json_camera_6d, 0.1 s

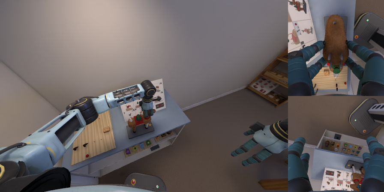R 412 204 385, -1 68 73, -80 43 -41, 112, tips 19 -66 131, 19 66 131, -19 66 131, -19 -66 131. L 17 110 658, -1 68 73, 29 70 -65, 39, tips 19 27 131, 19 -28 131, -19 -25 130, -19 24 130. Base. Camera 799, 0 -68 -73
{"right": {"position": [0.412, 0.204, 0.385], "rotation": [0.597, 0.592, -0.542, -0.802, 0.434, -0.409], "gripper": 0.112, "thumb": [0.019, -0.066, 0.131], "index": [0.019, 0.066, 0.131], "middle": [-0.019, 0.066, 0.131], "ring": [-0.019, -0.066, 0.131]}, "left": {"position": [0.017, 0.110, 0.658], "rotation": [0.956, -0.207, 0.208, 0.293, 0.704, -0.647], "gripper": 0.039, "thumb": [0.019, 0.027, 0.131], "index": [0.019, -0.028, 0.131], "middle": [-0.019, -0.025, 0.130], "ring": [-0.019, 0.024, 0.130]}, "base": [0.000, 0.000, 0.000]}

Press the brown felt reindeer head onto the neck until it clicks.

{"right": {"position": [0.412, 0.204, 0.386], "rotation": [0.597, 0.591, -0.542, -0.802, 0.435, -0.409], "gripper": 0.112, "thumb": [0.019, -0.066, 0.131], "index": [0.019, 0.066, 0.131], "middle": [-0.019, 0.066, 0.131], "ring": [-0.019, -0.066, 0.131]}, "left": {"position": [0.017, 0.111, 0.658], "rotation": [0.956, -0.207, 0.207, 0.293, 0.703, -0.648], "gripper": 0.036, "thumb": [0.019, 0.027, 0.131], "index": [0.019, -0.028, 0.131], "middle": [-0.019, -0.026, 0.130], "ring": [-0.019, 0.025, 0.130]}, "base": [0.000, 0.000, 0.000]}
